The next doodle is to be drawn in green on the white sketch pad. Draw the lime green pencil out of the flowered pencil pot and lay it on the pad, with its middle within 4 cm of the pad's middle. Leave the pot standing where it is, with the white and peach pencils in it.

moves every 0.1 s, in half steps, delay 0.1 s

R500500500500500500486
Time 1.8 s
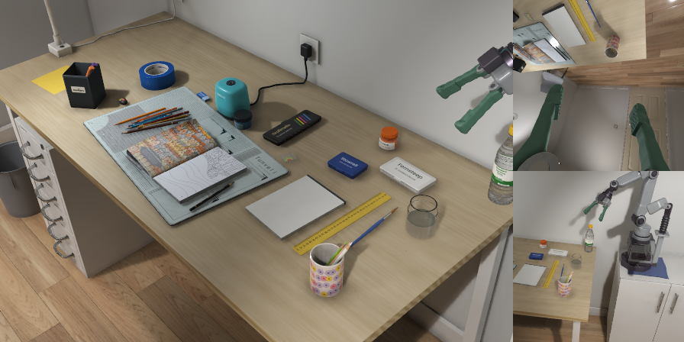C537 R583659505427569498507505400100

R496508499503494500500
R487520497508488496471
R473542492514474491500
R457566487521458489460
R444584485527446488468
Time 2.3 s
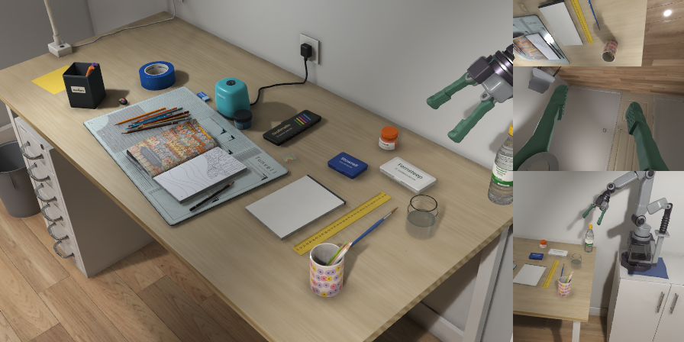C537 R578666504431572494522512403079

R438594485530440490473
R437598484531438496500
R435600483529438502482
R435598483526438505500
R434598485527438508500
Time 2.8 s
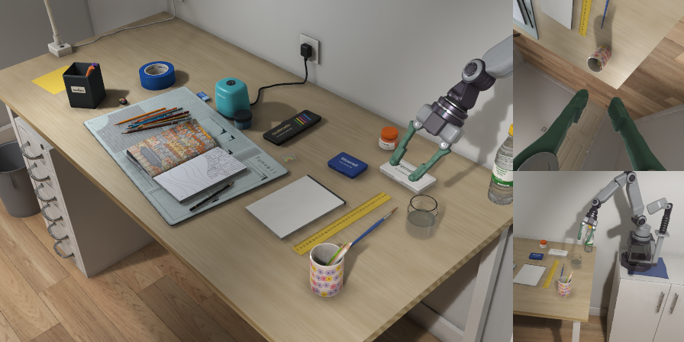C537 R563689500442579480566531432032

R435598486524438511500
R437596487521438511500
R444584490520446510500
R456570494518454509500
R468550496514466508500
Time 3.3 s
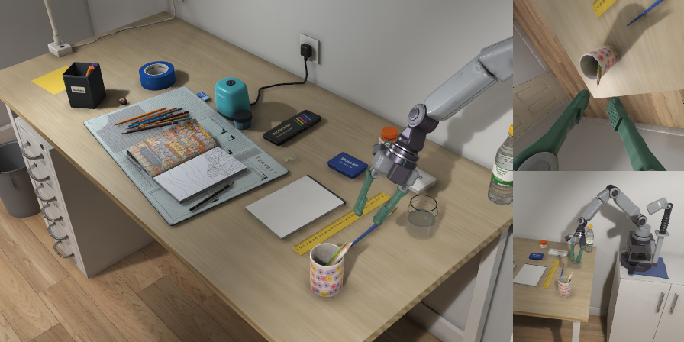C537 R545716496452581466588547490028

R480532497509478504500
R490516500506488502500
R496506502
hold
hold
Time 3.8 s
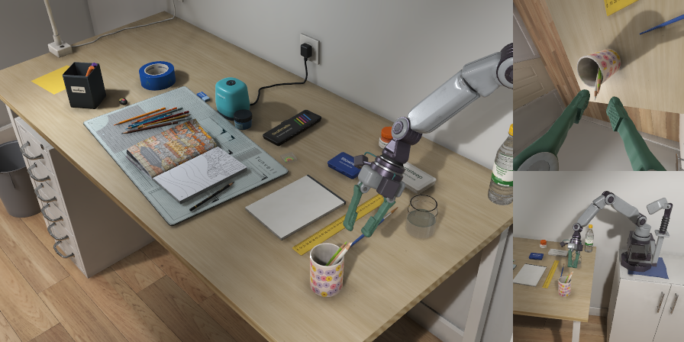C537 R541723496455582464587550506028

R500500500
R493508500
R486520499
R478534499
R474544498
R473544499
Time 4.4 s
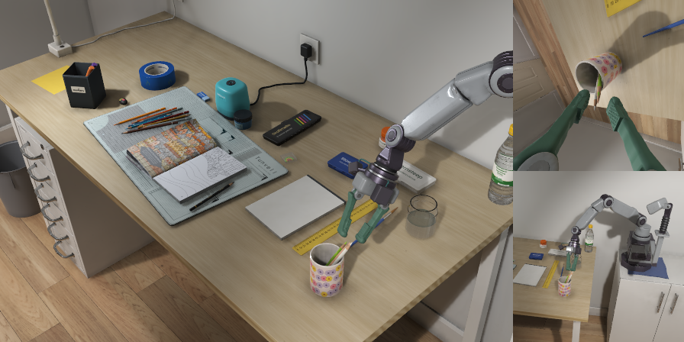C537 R538728496455582464587550506028

R477538500
R486526499
R491516498
R494506501
hold
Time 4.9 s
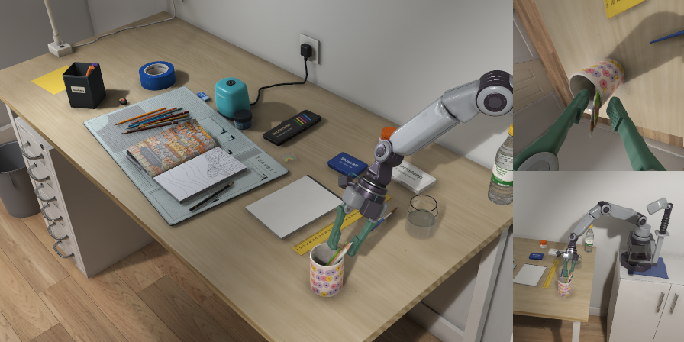C537 R533736496455582464587550506028

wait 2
R500500500500500500489
hold
R498502499
hold
R500500500
hold
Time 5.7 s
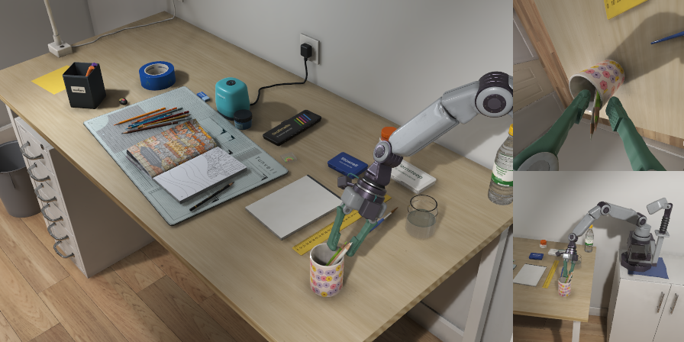C537 R533736496455582464587550506020

R500500500500500500483
R500500500
hold
hold
hold
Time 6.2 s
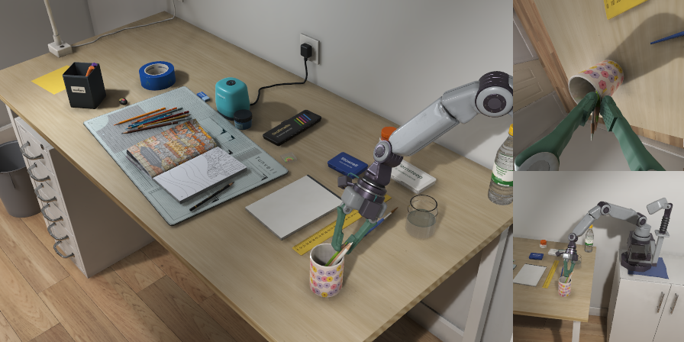C537 R533736496455582464587550506006

hold
R502496501
R504490501
R512476501
R516460502
R520442503
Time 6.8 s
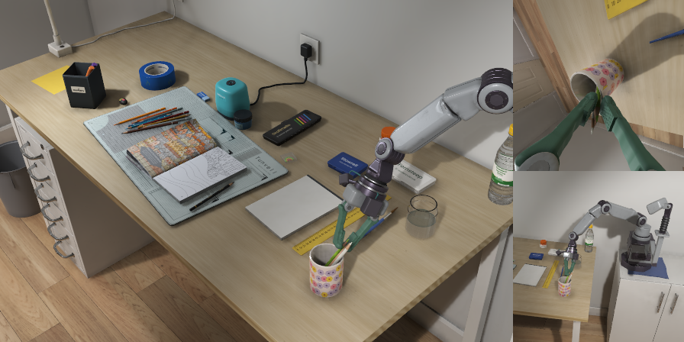C537 R534733496455582464587550506006

R522430501
R519426502
R516426502
R510438503
R506458502
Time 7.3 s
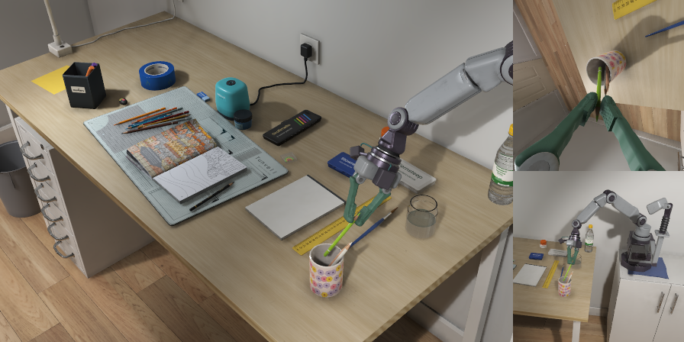C537 R539715496455582464586550506006

R502476501
hold
hold
hold
hold
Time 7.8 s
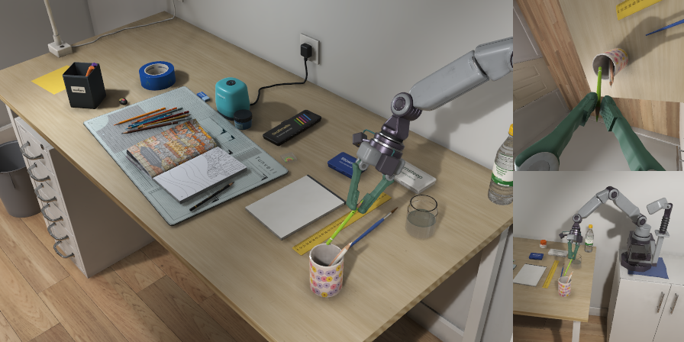C537 R540709497455582464587550506006

R497500510504496505500
R494498521511490511500
R488498536524484518500
R484498551533478523500
R480502563541474526500
R478506571548472527500
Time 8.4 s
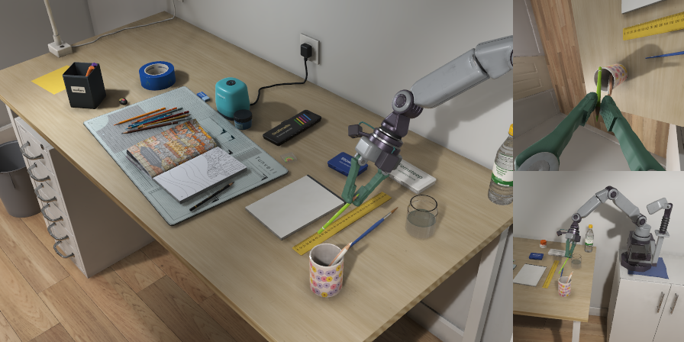C537 R538709504449581471578558524006

R477512573551472522500
R476516577554472519500
R476524580555472514500
R475530582556472510500
R473542588558474504500
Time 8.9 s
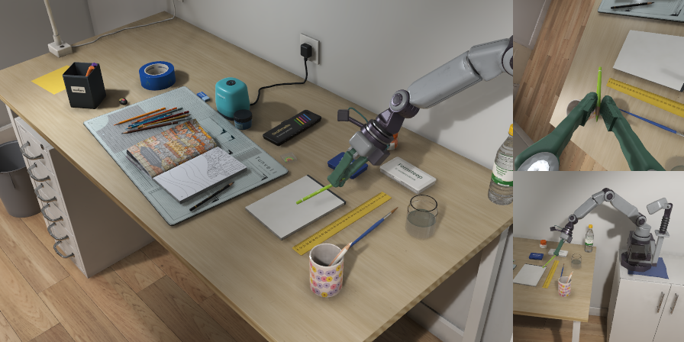C537 R531712525438578494555548569006

R472552592557476501500
R471564594552478497500
R473576588544482496500
R478580571529488495500
R483578552515494497500
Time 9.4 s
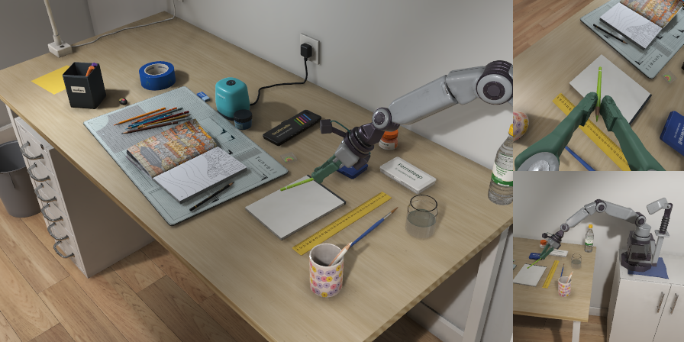C537 R524728549437576518536508593006

R489566534506498499500
R495558519
R500550507
R502548501
R504544498
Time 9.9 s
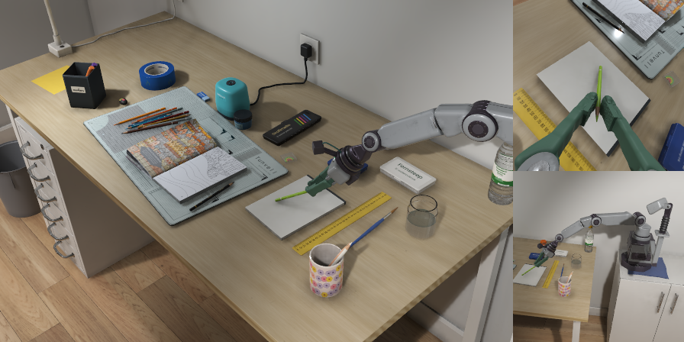C537 R521745558438576521533500594006

R504542498
R503532500
R503520500
R501508498
hold
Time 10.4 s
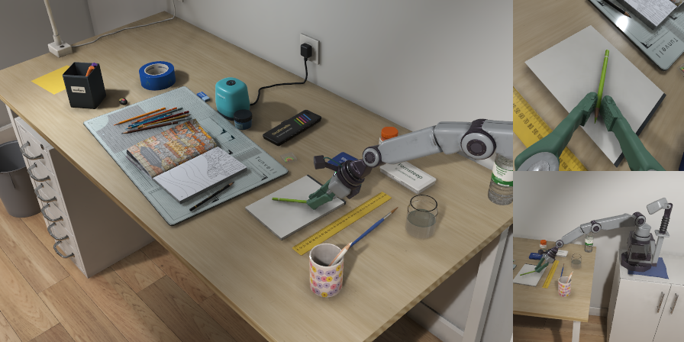C537 R522755558438575521533500594006

R501502498
hold
R500500500500500500510
hold
hold
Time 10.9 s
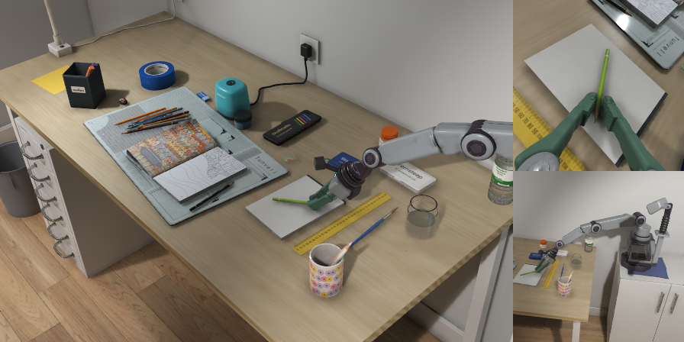C537 R522755558438575521533500594006

hold
R500498500
R503486500
R504470498500500500528
R510446497
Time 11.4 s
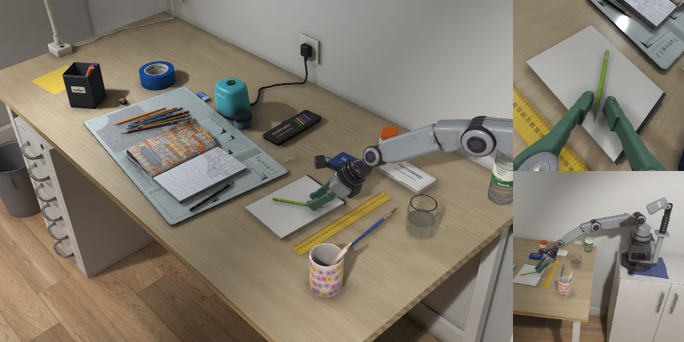C537 R522753558438575521533500594017

R518430493501500498540
R529420492501500498533
R540420488500500500540
R539438489500500500528
R530462490
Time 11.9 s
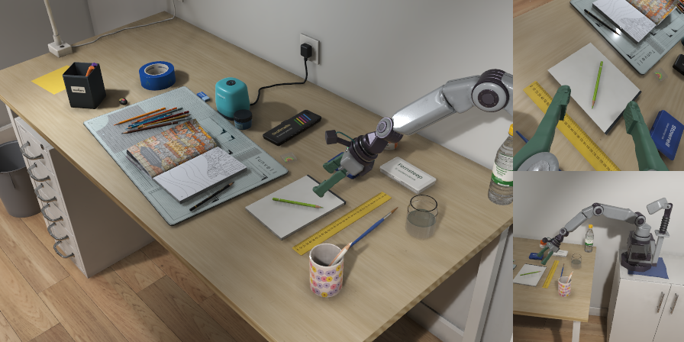C537 R529734555438575522533500594091

R519484495
R508496499
hold
hold
hold
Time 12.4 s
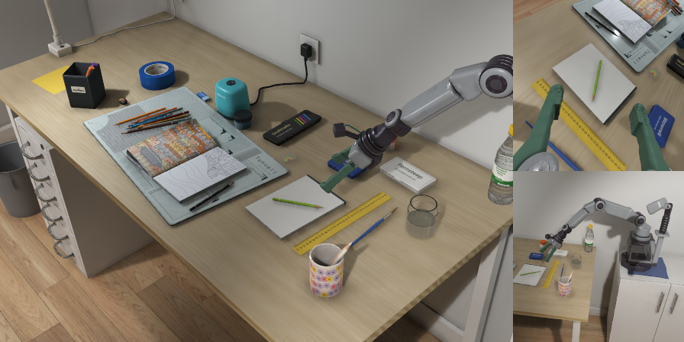C537 R533730554438575522533500594100

hold
hold
hold
hold
hold
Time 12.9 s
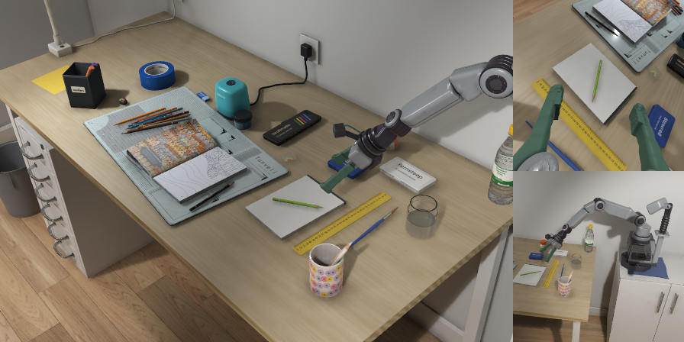C537 R533730554438575522533500594100

done
